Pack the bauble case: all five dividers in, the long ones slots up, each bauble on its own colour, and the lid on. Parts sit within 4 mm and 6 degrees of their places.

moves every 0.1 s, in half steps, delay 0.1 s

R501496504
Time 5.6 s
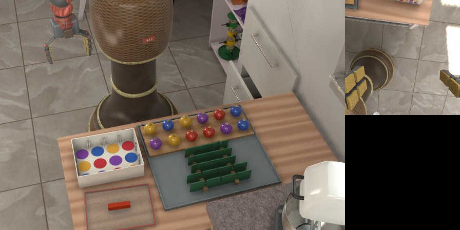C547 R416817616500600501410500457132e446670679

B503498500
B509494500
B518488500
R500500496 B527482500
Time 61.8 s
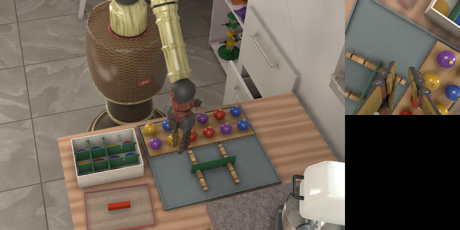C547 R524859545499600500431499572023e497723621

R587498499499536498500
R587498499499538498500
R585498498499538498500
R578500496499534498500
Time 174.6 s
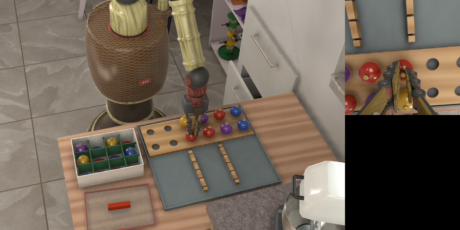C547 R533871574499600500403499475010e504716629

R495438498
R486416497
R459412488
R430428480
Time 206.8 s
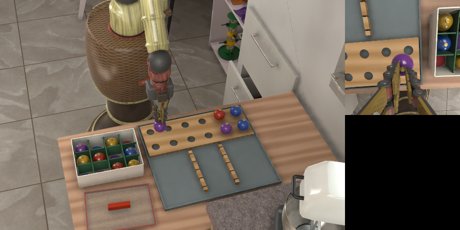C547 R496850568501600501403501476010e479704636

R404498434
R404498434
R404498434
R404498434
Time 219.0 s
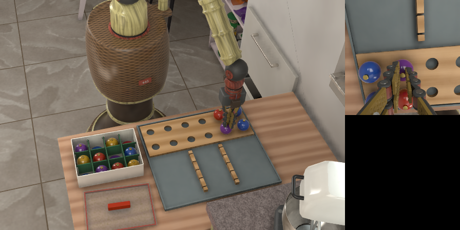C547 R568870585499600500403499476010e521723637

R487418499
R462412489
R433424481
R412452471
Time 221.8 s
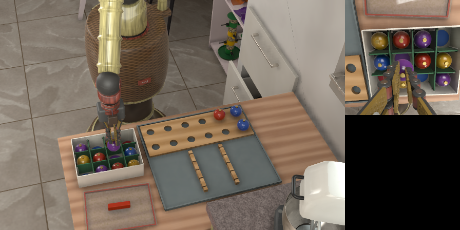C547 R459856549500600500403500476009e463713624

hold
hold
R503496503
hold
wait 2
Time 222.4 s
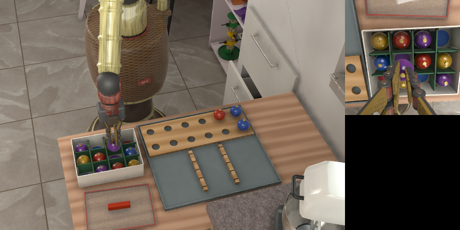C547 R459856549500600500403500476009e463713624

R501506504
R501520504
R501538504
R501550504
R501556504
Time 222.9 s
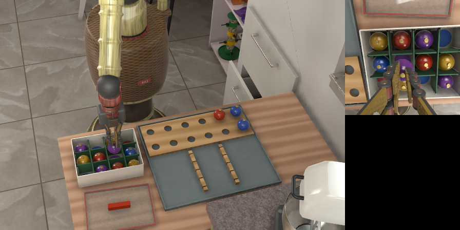C547 R460860549500600500403500476009e463716622

R501550504
R501534502
R501520504498500501509
R501508502
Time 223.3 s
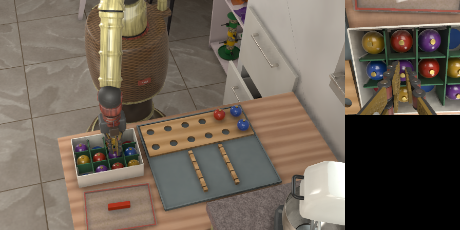C547 R460871549500600501403500476009e463722617

R501500504500500500500
hold
hold
hold
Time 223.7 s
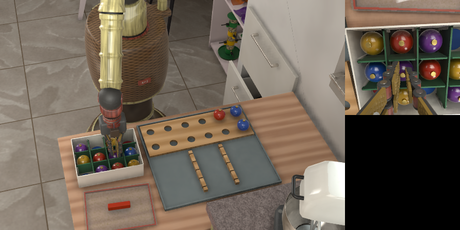C547 R460872549500600500403500476013e463723617

hold
hold
R499486503
R501470504
R515450511
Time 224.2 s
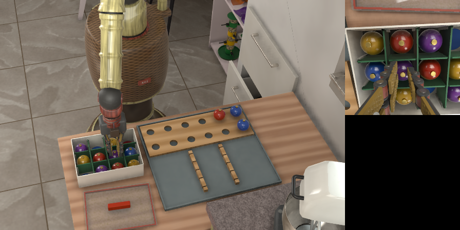C547 R460871549500600500403500476019e463721618

R536438521
R562448532
R584468545
R595488552
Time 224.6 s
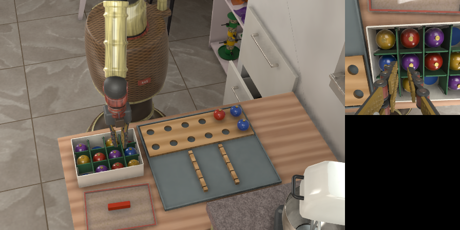C547 R469861554500600500403500476019e469713626

R596494551
R595498554
R595496552
R595496554
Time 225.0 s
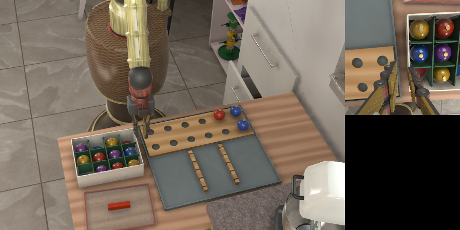C547 R486860563499600500403499476019e477710630

R595496554
R595498552
R595498552
R595498552
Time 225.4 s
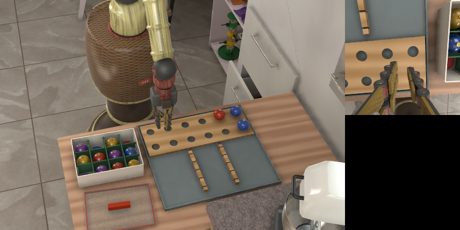C547 R507860574499600500403499476019e487708636

R595496552
R595496552
R594498550
R594498550
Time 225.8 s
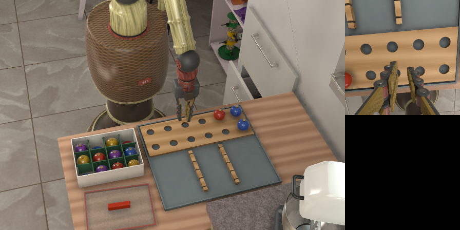C547 R529860586499600500403499476019e499708643

R595498552
R595496552
R592498551
R584506545
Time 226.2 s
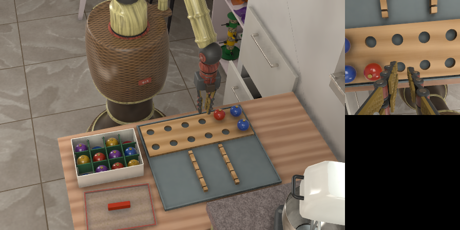C547 R547860596498600500403498476019e507709647

R573514539
R548518525
R522518513
R505510502
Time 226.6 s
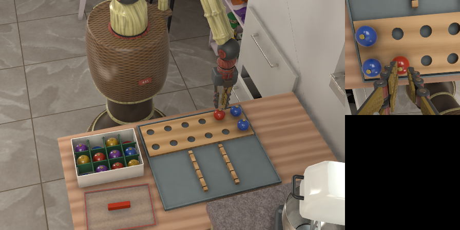C547 R562863604498600500403498476019e516712650

hold
hold
hold
hold
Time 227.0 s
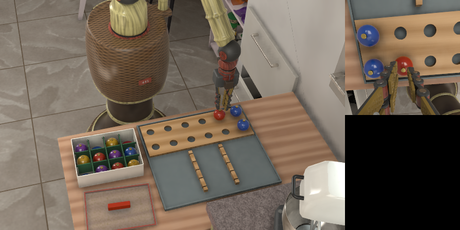C547 R563865604499600500403499476019e516713649

hold
R496496500
hold
hold
hold
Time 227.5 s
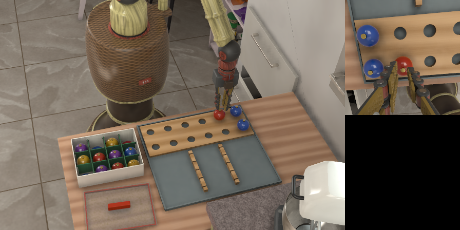C547 R563865604499600500403499476019e516713649

R496504501
R496512501
R496520500
R497522499
R498518501
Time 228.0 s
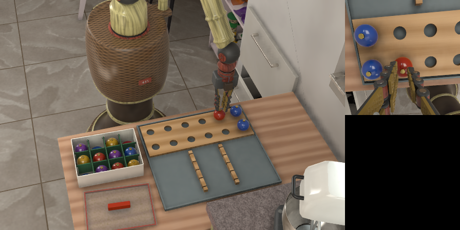C547 R563868604499600500403499476019e518715647

R498512501
R496504501
hold
R496498501499500498491
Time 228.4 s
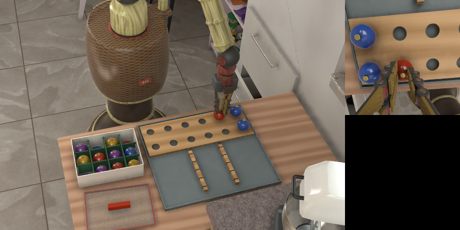C547 R563871604499600500403499476018e519716647

hold
hold
hold
hold
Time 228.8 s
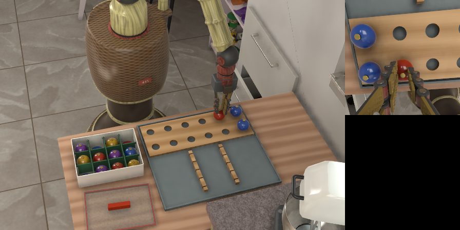C547 R563871604500600500403500476015e518716647

R498500501500500500496
hold
hold
R496500501500500500497
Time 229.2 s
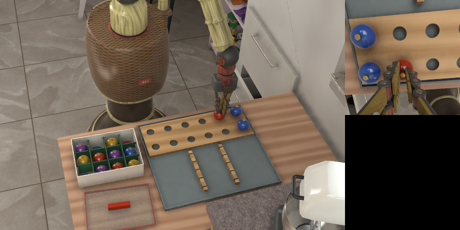C547 R563871604500600500403500476010e518716647

hold
hold
R496486501
R496470501
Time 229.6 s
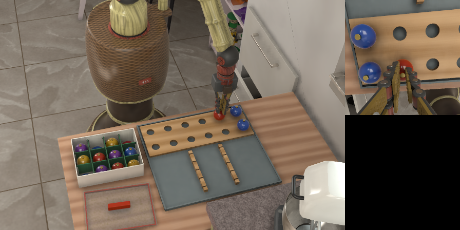C547 R563871604500600500403500476010e518716647

R496442500
R489422498
R465414488
R440424478
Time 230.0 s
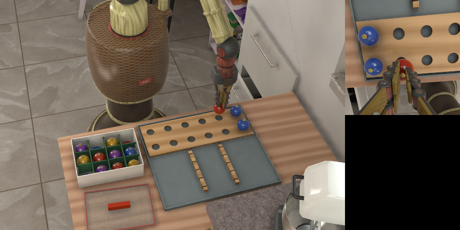C547 R560857603500600500403500476010e511708652

R417450467
R404476462
R398492462
R396496463
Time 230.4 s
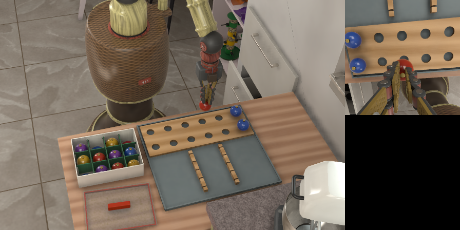C547 R541850595501600500403501476010e499702652

R395498461
R395498461
R397498460
R397498460
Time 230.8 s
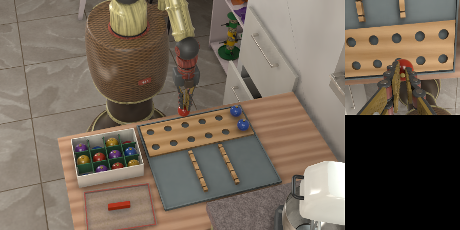C547 R522850588501600501403501476010e492701649

R395498461
R394498459
R394498459
R395500461
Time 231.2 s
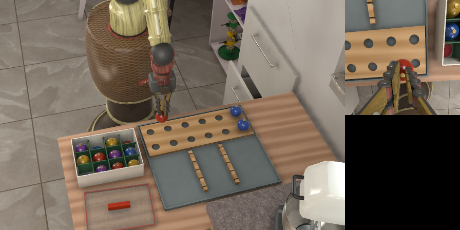C547 R501850580501600501403501476010e482701646

R397500460
R399500459
R407508463
R420518470
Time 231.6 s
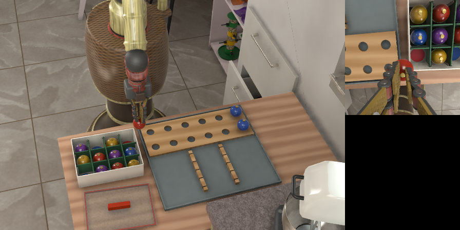C547 R480851571501600501403501476010e473703641

R448524481
R476522492
R495512498
hold
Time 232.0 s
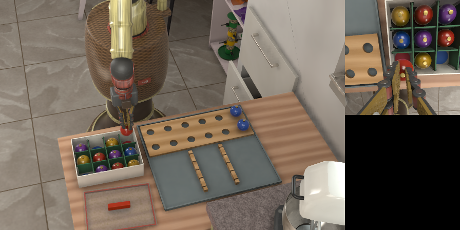C547 R470856568501600501403501476010e468707636

hold
hold
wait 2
R501498504
hold
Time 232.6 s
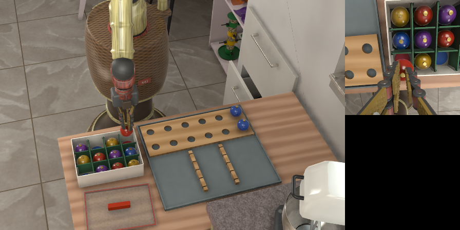C547 R470856568500600500403500476010e468707636

hold
R501496502
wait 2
R501506502
R501520502
R501538504
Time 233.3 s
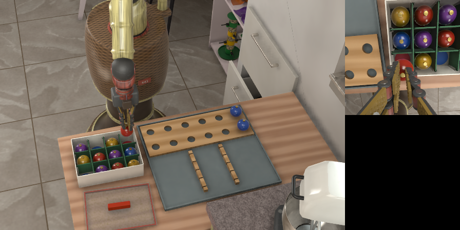C547 R470856568500600500403500476010e468707635

R501552504
R501554502
R501548502500500500500
R501534502
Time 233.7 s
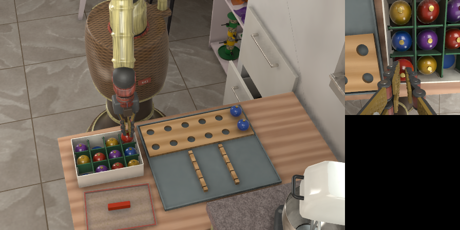C547 R471868568500600501403500476010e468714628

R500520504500500500509
R499506503
hold
hold
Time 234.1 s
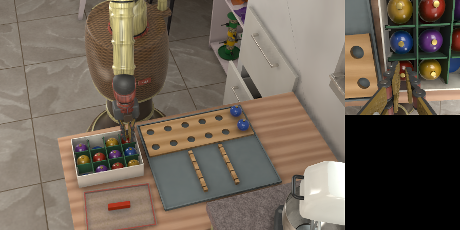C547 R470873568500600501403501476011e468716626

hold
hold
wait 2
R501486502
R503470503
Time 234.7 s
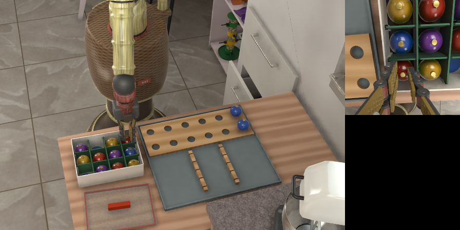C547 R470872568500600501403500476019e468716626

R517450506
R538438511
R568448517
R592470523
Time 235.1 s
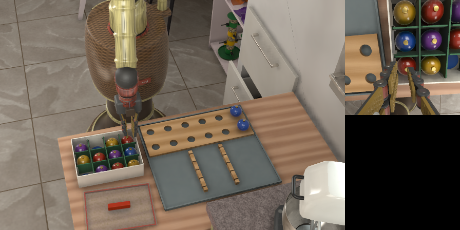C547 R476862569500600501403500476019e472709633

R604488525
R607494523
R608498525
R606498526
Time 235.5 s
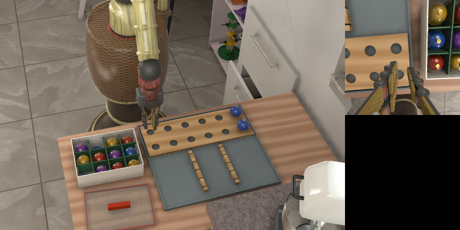C547 R495860573499600501403499476019e480708636

R605498524
R605498524
R605498524
R605496524
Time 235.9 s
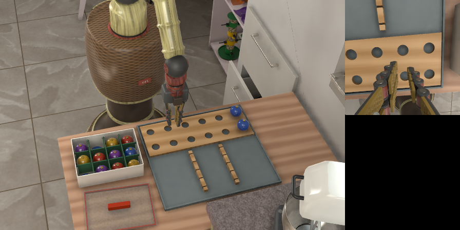C547 R517860578499600501403499476019e492709638

R605498524
R604498525
R604498525
R604498525
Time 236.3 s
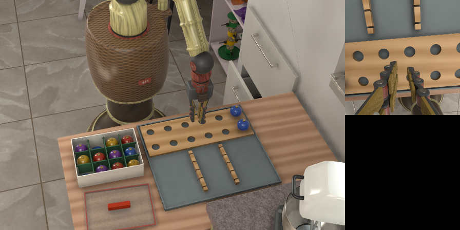C547 R542860583499600501403499476019e506712641

R604498525
R605496522
R603498523
R601500524
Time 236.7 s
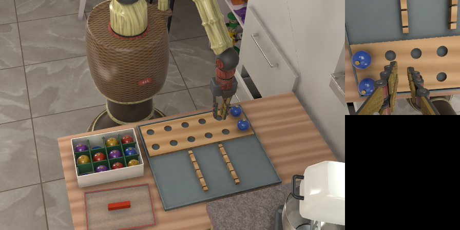C547 R562860588499600501403499476019e514715642

R594506522
R580512519
R550518513
R524518506
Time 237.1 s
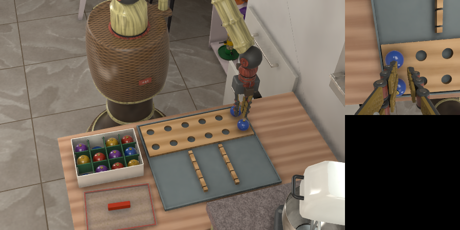C547 R582862592499600501403499476019e525721644

R505510502
hold
hold
hold
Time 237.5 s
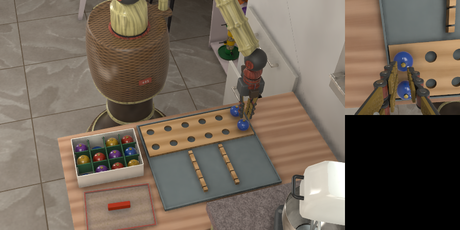C547 R586865593500600501403500476019e528724643

hold
R496496500
hold
R496496500
hold
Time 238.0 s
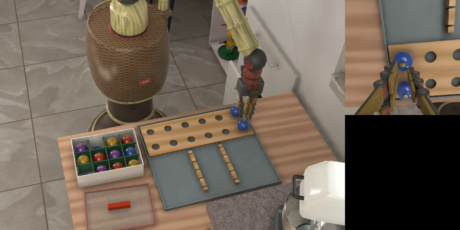C547 R585865593500600501403500476019e528724643

hold
hold
R496502501
R497510503
R497518503
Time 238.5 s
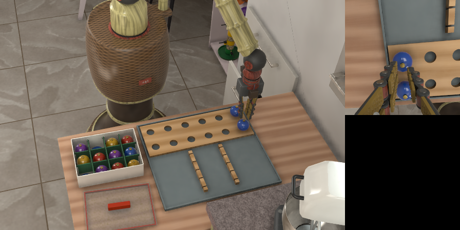C547 R585866593500600501403500476019e528724643

R499520503
R498518501
R496512501
R496504501
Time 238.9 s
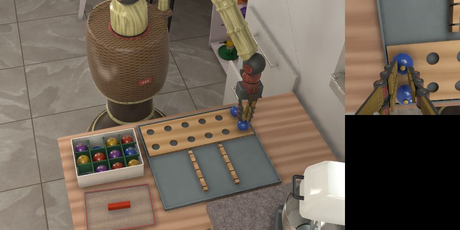C547 R585871593500600501403500476019e529727642

hold
R498498501500500500491
hold
hold
hold
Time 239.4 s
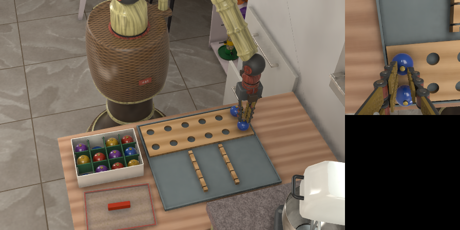C547 R585871593500600501403500476019e529727642

hold
R496498501500500500494
hold
hold
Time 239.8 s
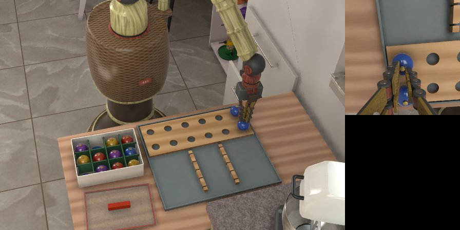C547 R585871593500600501403500476010e529727642

R496498501500500500497
hold
hold
R496486501
R496468501
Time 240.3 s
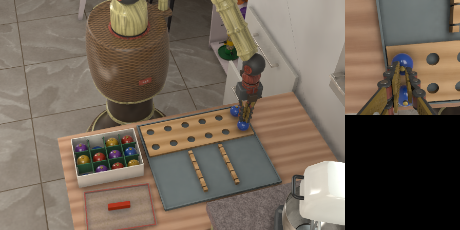C547 R585871593500600501403500476009e529726642

R496438500
R486416497
R460412485
R432426473
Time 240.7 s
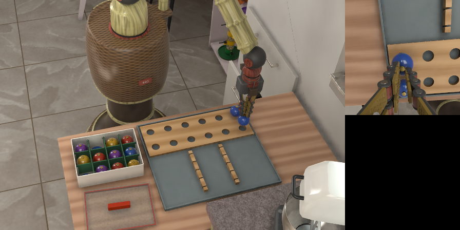C547 R583858592500600500403500476009e523717646

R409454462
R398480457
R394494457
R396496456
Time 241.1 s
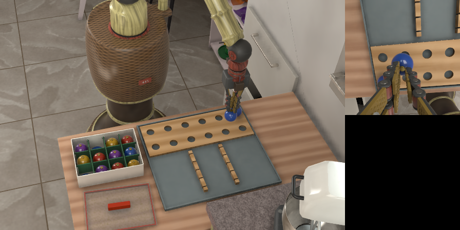C547 R564850584500600501403500476009e511711644

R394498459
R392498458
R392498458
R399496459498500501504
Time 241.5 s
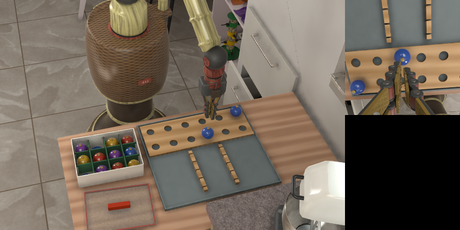C547 R542850575500600501403501476004e500709640

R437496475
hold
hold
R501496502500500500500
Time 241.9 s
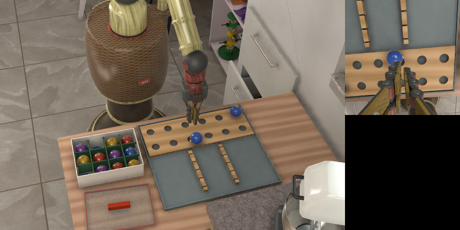C547 R531850571500600501403501476005e496709639

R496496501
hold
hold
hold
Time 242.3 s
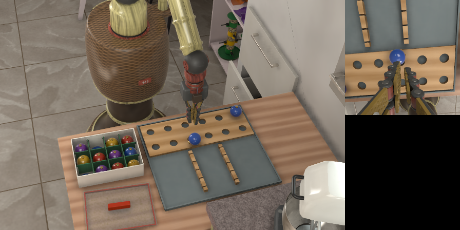C547 R531850571501600501403501476007e496709639

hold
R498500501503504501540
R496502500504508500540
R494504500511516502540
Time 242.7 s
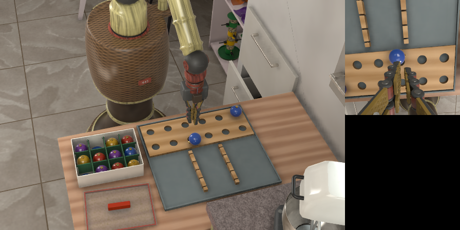C547 R531850571500600502403500478007e496709638

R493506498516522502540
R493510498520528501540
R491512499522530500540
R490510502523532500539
